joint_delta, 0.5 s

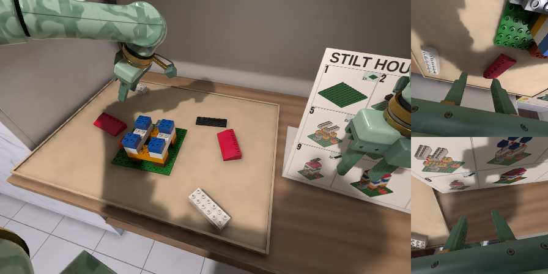R joints 106 33 -83 106 135 -121 -79, 497 -126 131, 0 0 -100, 23 -97 0, 43. L joints 128 57 -123 98 124 -122 -1, 515 448 109, -10 48 -87, -98 -18 1, 43. Torso joints 211. Base. Head 27 48. Camera 194 36 442, 60 30 -74, 45 -89 0

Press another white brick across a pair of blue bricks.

L329415622101366671116500 B500500500 E500500
